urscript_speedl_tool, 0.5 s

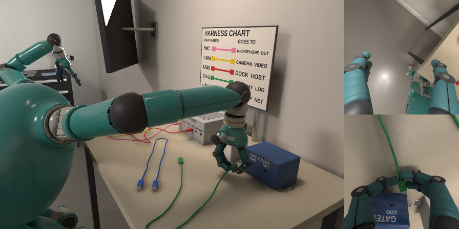R 175 395 659, -1 100 -1, -62 0 79, 8, tips 0 -15 129, 12 5 131, -12 15 131. L -578 267 1388, 12 97 23, 89 0 -46, 126, tips 0 75 145, 12 -74 147, -12 -74 147. Base. Camera 432, 0 31 95, 100 0 0

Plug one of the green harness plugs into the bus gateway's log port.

speedl(in_tool([0.000, -0.001, -0.017, 0.00, 0.00, 0.00]), a=5) # right
rq_move(255) # right
set_thumb([0.000, 0.000, 0.000]) # right
set_index([0.000, 0.000, 0.000]) # right
set_middle([0.000, 0.000, 0.000]) # right
speedl(in_tool([0.000, 0.000, 0.000, 0.00, 0.00, 0.00]), a=5) # left
rq_move(0) # left
set_thumb([0.000, 0.000, 0.000]) # left
set_index([0.000, 0.000, 0.000]) # left
set_middle([0.000, 0.000, 0.000]) # left
set_base([0.000, 0.000, 0.000])
